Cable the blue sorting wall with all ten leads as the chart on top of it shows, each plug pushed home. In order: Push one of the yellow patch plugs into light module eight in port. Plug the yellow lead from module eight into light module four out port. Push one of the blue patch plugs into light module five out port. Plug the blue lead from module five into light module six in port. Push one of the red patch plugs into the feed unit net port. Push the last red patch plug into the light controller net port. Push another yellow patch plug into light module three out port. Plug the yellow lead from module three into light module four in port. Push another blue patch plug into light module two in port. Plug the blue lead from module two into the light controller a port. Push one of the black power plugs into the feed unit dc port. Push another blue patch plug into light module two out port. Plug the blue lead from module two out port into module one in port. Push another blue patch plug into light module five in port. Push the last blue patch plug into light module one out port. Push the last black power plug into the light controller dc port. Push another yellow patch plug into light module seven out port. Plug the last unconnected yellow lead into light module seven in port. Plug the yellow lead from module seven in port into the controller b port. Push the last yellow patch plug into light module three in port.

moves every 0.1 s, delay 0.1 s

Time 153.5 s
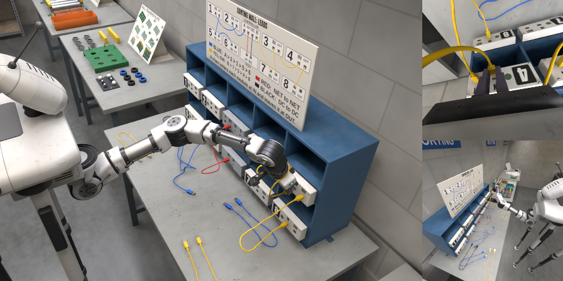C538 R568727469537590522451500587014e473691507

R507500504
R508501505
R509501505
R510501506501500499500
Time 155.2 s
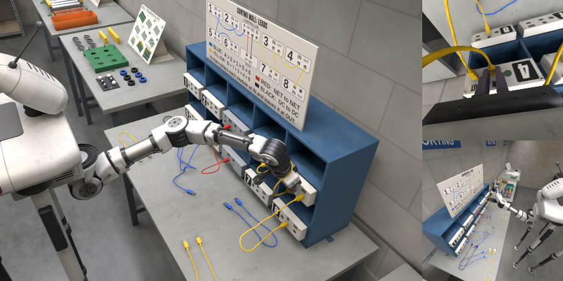C538 R571726470538590522451500587014e473691506

hold
hold
hold
R500500500500500500500
hold
hold
hold
R500500500500500500514
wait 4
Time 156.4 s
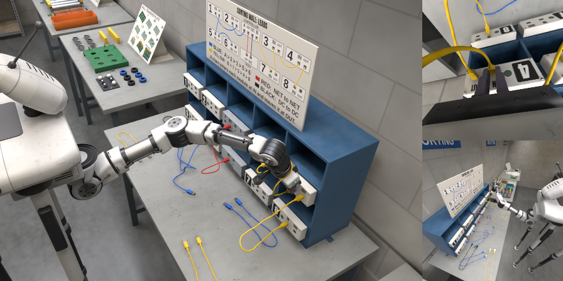C538 R571726470539590522451500587019e473691506

hold
R498499499
R490495496499498502500
R481491494499496502500
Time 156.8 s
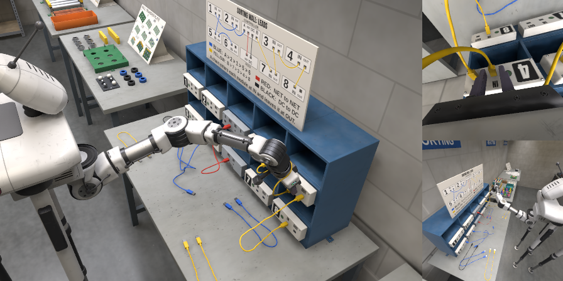C538 R570726470539590522451500587028e473691506

R476493495499492502500
R475499499499488502500
R477504500498485502500
R479507501498484502500e497497504
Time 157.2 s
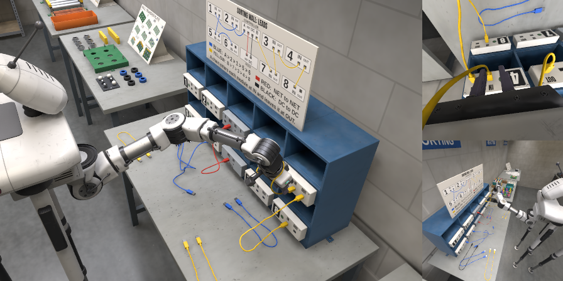C538 R561725469533591525440500580028e471689508

R480510501498483503500e498498502
R480512502498482503500
R481515502497482503500
R480516502497482504500
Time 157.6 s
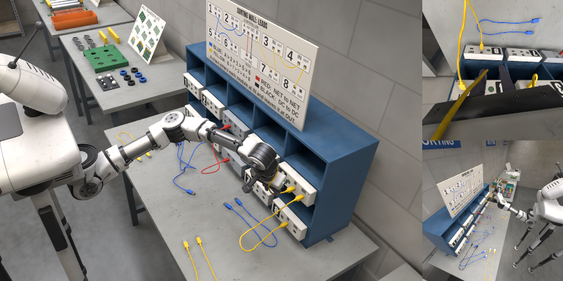C538 R554728469525592529423501563029e471689510

R478516503497482504500
R475518503497482505500
R470520504497482506500e497507510
R464520504497482507507e496505511
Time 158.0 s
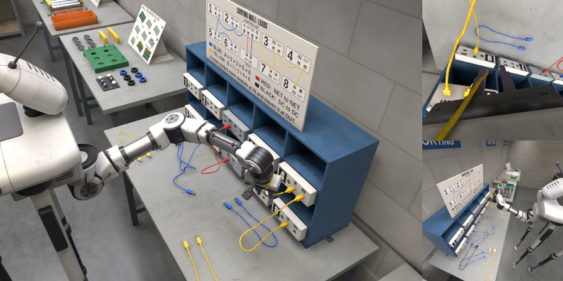C538 R548733470519594530410505542032e470691512

R455521504498484511500e491495512
R447523504499486514500e491495512
R497499501500500500510
hold
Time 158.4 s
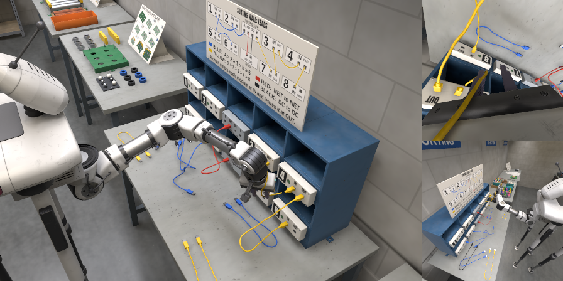C538 R545733470520594529406511531050e468690516

R494501501500500503486
hold
hold
R494504501
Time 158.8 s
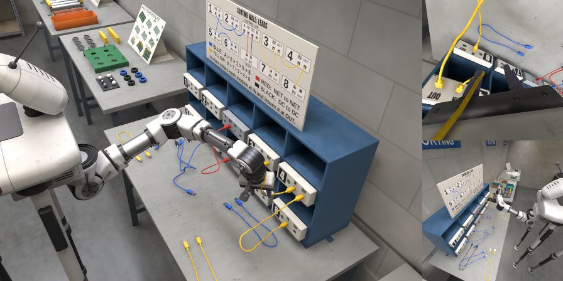C538 R545732470524593529406515531048e467690517

R495504501
R494504501
R494504501
R495503501
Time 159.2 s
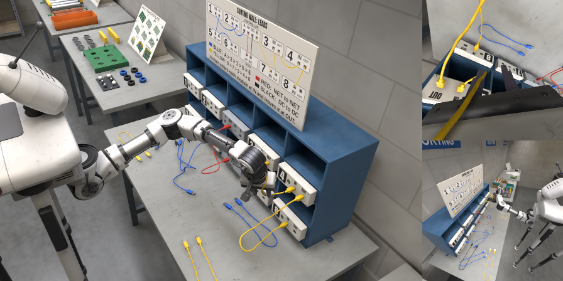C538 R546732470524593529406515531038e468690516

hold
R495503501
R496503501
R497503500
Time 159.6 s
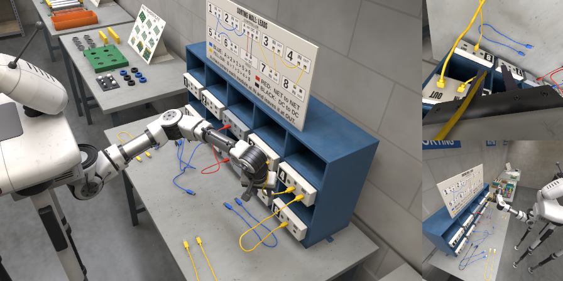C538 R547732470523593529406514531037e468690516

hold
R496503501
hold
R496503501500500504500
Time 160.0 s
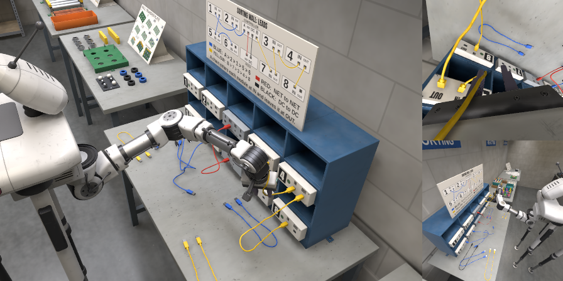C538 R547732470523593529406513531036e468690515

R498502499501502504500
R500501498501505504500
R501500498501506504500
R502500499501506504500
